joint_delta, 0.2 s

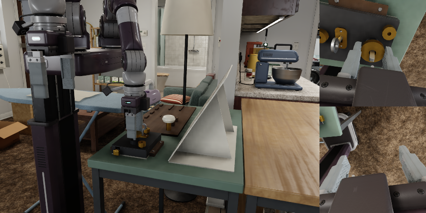R joints 66 10 25 114 1 31 -67, 189 -477 248, 1 1 -100, 0 -100 -1, 94. L joints -61 67 8 69 0 36 56, 302 -246 70, 0 0 -100, -9 -100 0, 42. Torso joints 875. Base. Camera 532 -983 352, -19 95 -25, 98 20 1

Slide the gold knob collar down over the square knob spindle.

L500506501496500496500490 B500500500
